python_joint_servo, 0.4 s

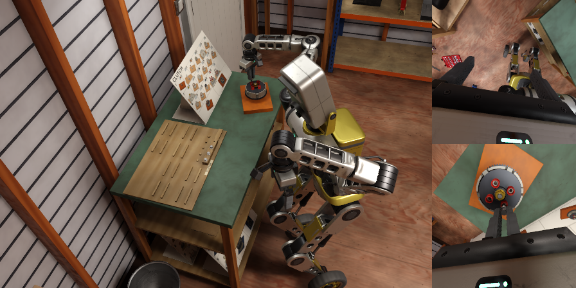R joints 73 132 -80 101 101 -86 -149, 112 -617 150, 0 1 -100, 87 49 0, 11. L joints 6 143 28 94 -30 110 -154, 283 287 466, 0 0 -100, 0 -100 0, 110. Torso joints 366. Base. Camera 550 981 1527, -9 -66 -75, -97 24 -10
right.servo_j([1.277, 2.304, -1.389, 1.763, 1.760, -1.503, -2.608])
right.gripper.move(0.011)
left.servo_j([0.112, 2.490, 0.497, 1.634, -0.531, 1.913, -2.684])
left.gripper.move(0.110)
torso.move(0.366)
base.move(0.000, 0.000, 0.000)

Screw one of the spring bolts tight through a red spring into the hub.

right.servo_j([1.248, 2.234, -1.379, 1.660, 1.816, -1.586, -2.642])
right.gripper.move(0.006)
left.servo_j([0.114, 2.489, 0.497, 1.635, -0.532, 1.913, -2.684])
